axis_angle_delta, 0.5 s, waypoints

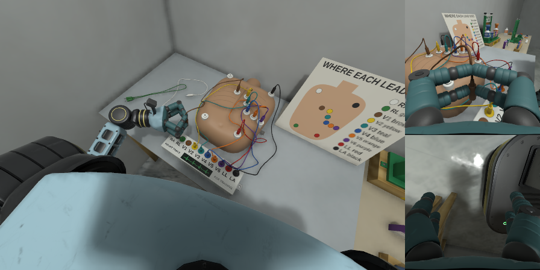R -52 -290 429, -5 0 -100, -5 100 0, 112, tips 19 -66 131, 19 66 131, -19 66 131, -19 -66 131. L 353 151 961, 35 -93 -7, -94 -35 -1, 0, tips 19 4 107, 19 -6 107, -19 -10 107, -19 11 108. Base. Head 20 62. Camera 110 22 1359, 44 16 -88, 33 -94 0

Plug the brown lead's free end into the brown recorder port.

right position: 0.0 0.0 0.0; rotation: -0.30 0.95 -0.02 0.1; thumb: 0.0 0.0 0.0; index: 0.0 0.0 0.0; middle: 0.0 0.0 0.0; ring: 0.0 0.0 0.0
left position: -2.5 -0.8 -7.1; rotation: -0.84 -0.23 -0.48 1.0; thumb: 0.0 -0.8 -0.7; index: 0.0 1.3 -1.0; middle: 0.0 1.3 -1.0; ring: 0.0 -1.4 -1.1
base: 0.0 0.0 0.0
head: -0.1 0.0
